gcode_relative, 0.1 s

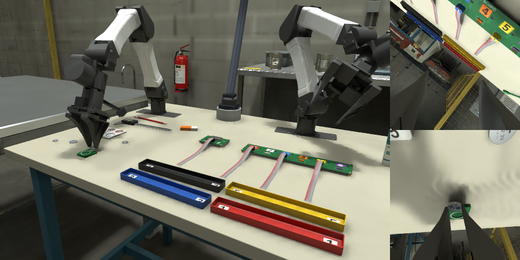R 505 -234 20, 44 5 -89, -14 99 -1, 19. L 291 350 135, 79 -38 -48, 12 86 -49, 75. Camera 1053 342 304, -86 -40 -31, -43 90 1

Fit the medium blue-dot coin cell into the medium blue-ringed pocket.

T1 G91 G1 X-19.0 Y-11.8 Z-0.4 A0.1 B-1.1 C-1.3 S18.3
